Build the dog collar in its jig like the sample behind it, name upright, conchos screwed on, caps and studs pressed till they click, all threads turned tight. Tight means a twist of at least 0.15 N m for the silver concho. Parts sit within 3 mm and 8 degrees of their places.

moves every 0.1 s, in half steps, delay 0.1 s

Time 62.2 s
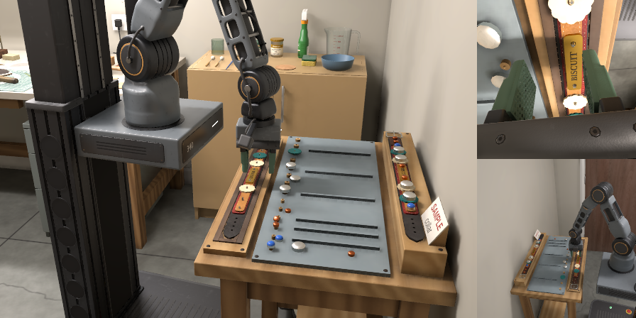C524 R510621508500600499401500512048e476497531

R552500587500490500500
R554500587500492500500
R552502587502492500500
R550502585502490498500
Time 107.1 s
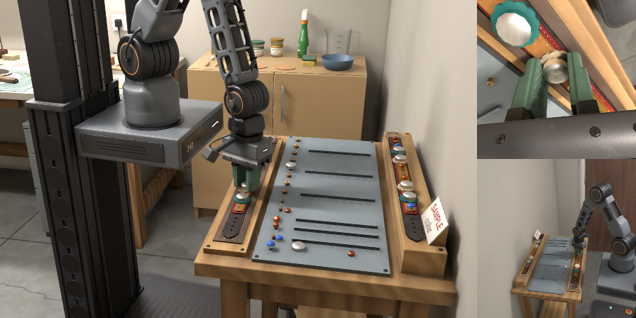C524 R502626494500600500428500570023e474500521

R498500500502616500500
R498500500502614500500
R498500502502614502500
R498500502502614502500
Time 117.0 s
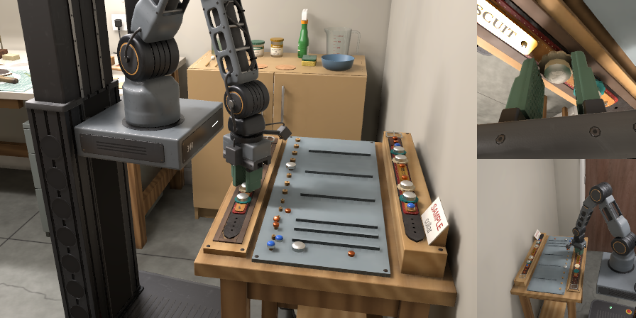C524 R502626494500600500576500435030e475500521

R500500500500390500500
R500500500500388500500
R500500500500388500500
R500500500500388500500
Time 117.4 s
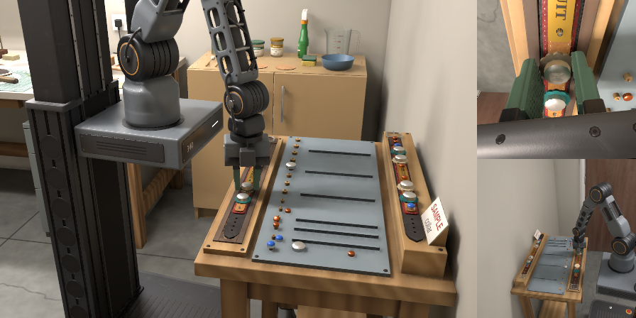C524 R502626494500600500600500503030e475500521

R500500500500388500500
R500500500500388500500
R500500500500388500500
R500500500500388500500
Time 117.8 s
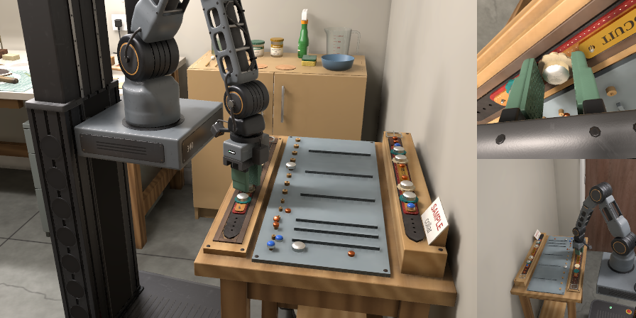C524 R502626494500600500556500583030e475500521

R500500500500388500500
R500500500500388500500
R500500500500388500500
R500500500500388500500
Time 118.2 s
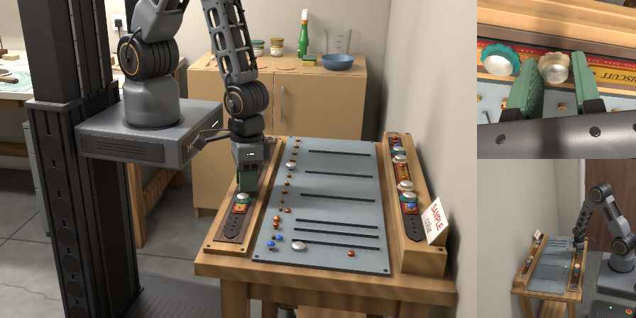C524 R502626494500600500474500597030e475500521

R500500500500388500500
R500500500500388500500
R500500500500388500500
R500500500500388500500
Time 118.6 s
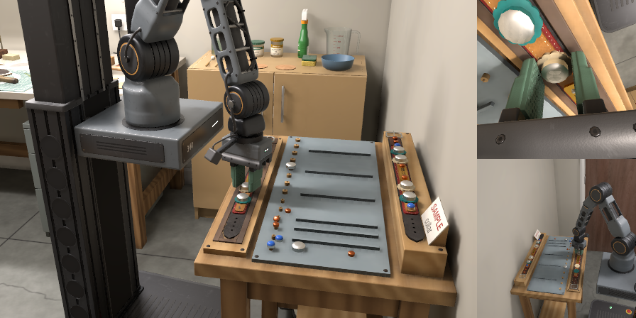C524 R502626494500600500411500545030e475500521

R500500500500396500484
R500500500500436500500
R500500500500476498500
hold
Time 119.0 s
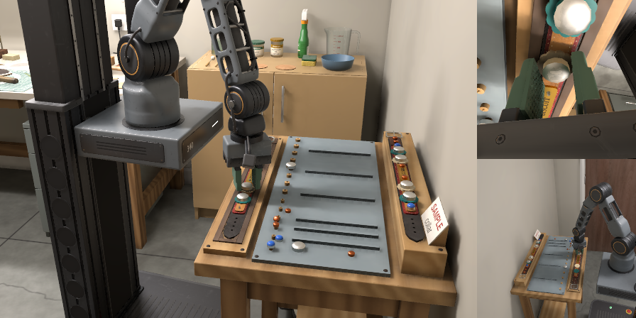C524 R502626494500600500403500477030e475500521

hold
hold
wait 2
R500500500500548500500
R500500500500594500500
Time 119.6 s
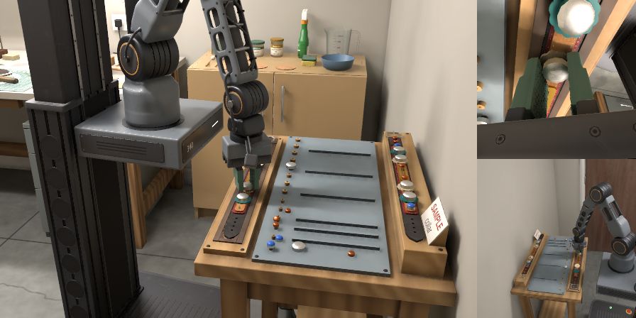C524 R502626494501600500403501475023e475500521

R500500500500612502500
R500500500500614502500
R500500500500614500500
R498500500500614500500
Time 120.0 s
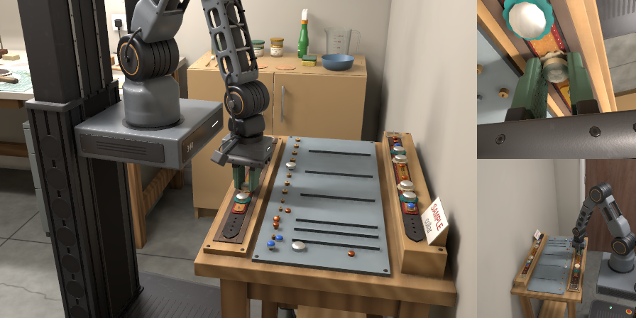C524 R502626494500600500413500550023e475500521

R498500500500612500500
R498500500502612500500
R498500500502612500500
R498500502502612502500
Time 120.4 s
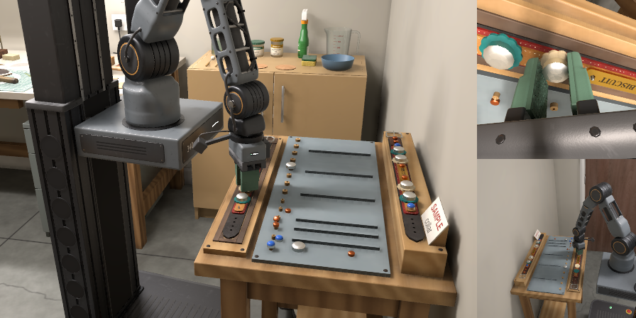C524 R502626494501600500481501598023e475500521

R498500502502612502500
R498500502502614502500
R498500502500614500500
R499500504500612500500
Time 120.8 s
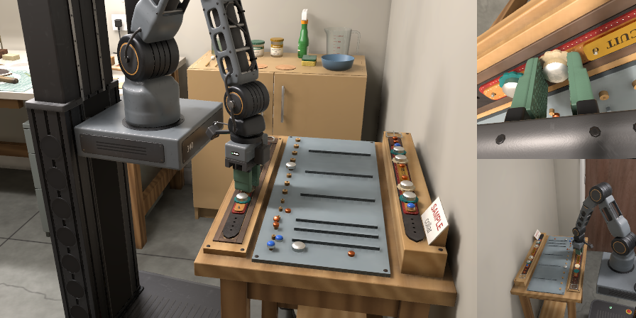C524 R502626494500600500561500579023e475501521

R499500504502612500500
R499500504502612500500
R499500504502612500500
R501500504502614500500
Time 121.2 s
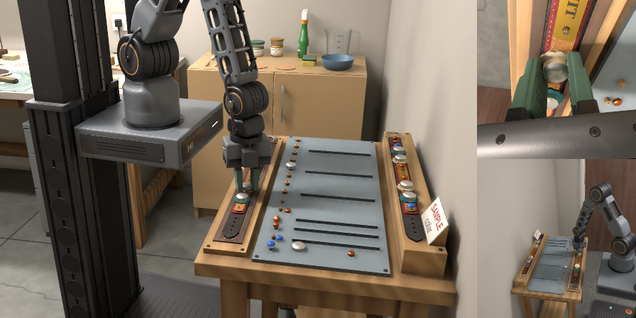C524 R502626493500600499600500507023e475501521

R501500504502614500500
R501500504502614500500
R501500504500612500500
R501500504500612500500
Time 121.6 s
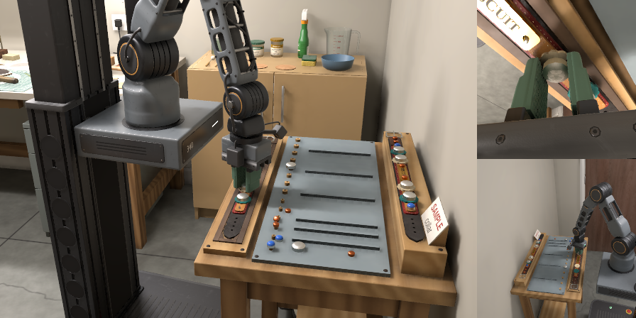C524 R502626493501600500571499429023e475501521

R501500504502612500500
R501500504502612500500
R500500502500612500500
R500500502500606500510
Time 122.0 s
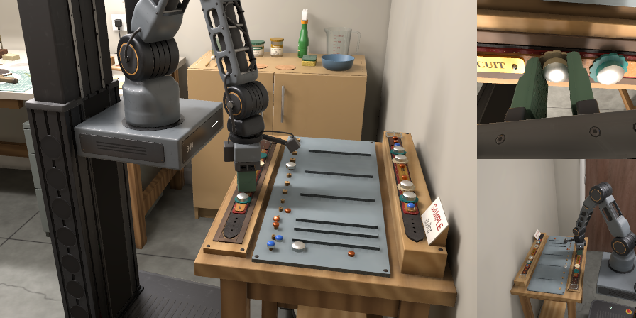C524 R502626494500600500494500400023e475501521

R502500502500566500507
hold
hold
R500500500500500500500
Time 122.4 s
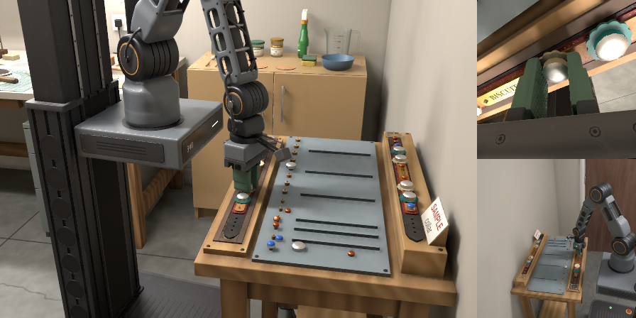C524 R502626494500600500446500416023e475501521

hold
hold
hold
R500500500500490500500
R500500500500450500500
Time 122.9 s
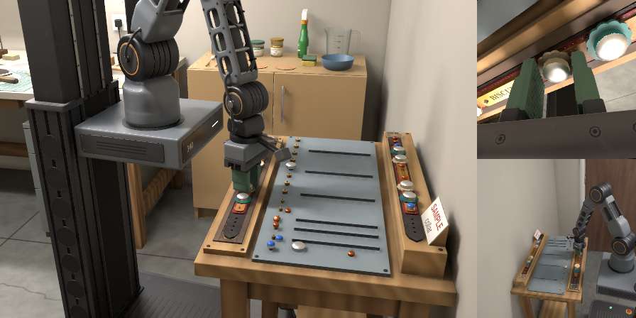C524 R502626494500600500446500416030e475501521

R500500500500406500500
R500500500500386500500
R500500500500382500500
R500500500500380500500
